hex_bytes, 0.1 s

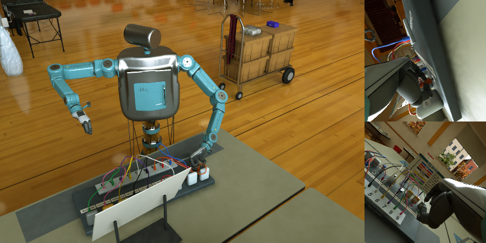R -486 951 1382, 22 93 -31, 52 -38 -77, 6, tips 18 32 106, 18 62 108, 6 44 74. L 95 1193 1380, 15 43 -89, 99 0 16, 1, tips 17 -35 106, 19 -56 108, 7 -45 62. Base. Camera 1244, 0 53 85, 100 0 0

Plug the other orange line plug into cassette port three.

800800800800800800F0B8008008008008008008008008008177FE7F57FE87E805FF9800800800800800800800800800800800800
